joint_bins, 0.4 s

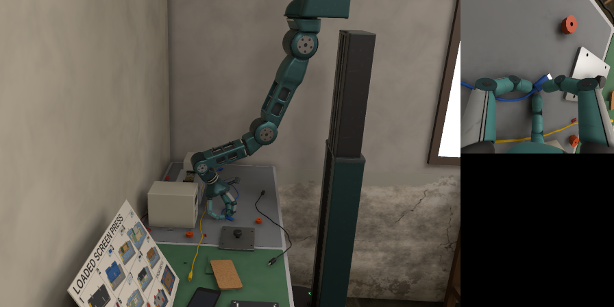R joints -15 15 57 -14 -104 -75, 315 102 6, -41 32 -85, 20 94 26, 20, tips 0 -18 136, 16 9 136, -15 9 136. Torso joints 806. Base. Camera 235 1624 791, 5 -94 -33, -100 -6 3

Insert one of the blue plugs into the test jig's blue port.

128 129 126 128 130 129 23 128 133 128 125 127 128 131 126 129 128 128 128 128
